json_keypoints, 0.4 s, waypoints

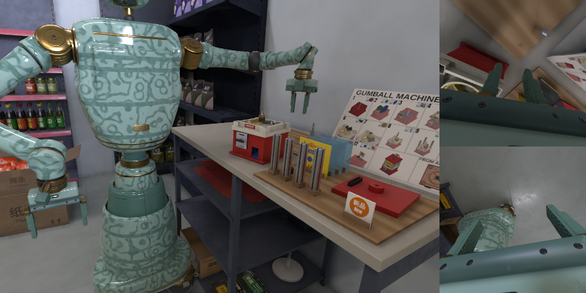R 359 -293 706, 0 0 -100, 0 -100 0, 110. L 413 555 996, 0 -1 -100, 89 46 -1, 36. Base. Camera 1113 -237 1143, -82 50 -29, 52 86 3
{"right": {"points": [359.1, -293.0, 826.2, 359.1, -227.9, 706.3, 359.1, -357.9, 706.2]}, "left": {"points": [413.8, 556.4, 1116.0, 438.3, 567.8, 995.7, 388.2, 542.1, 996.3]}, "base": [0.0, 0.0, 0.000]}

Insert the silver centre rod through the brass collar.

{"right": {"points": [359.3, -292.9, 826.1, 359.2, -227.9, 706.1, 359.2, -357.9, 706.1]}, "left": {"points": [432.0, 638.3, 1098.9, 447.3, 661.2, 978.7, 416.7, 614.0, 979.0]}}
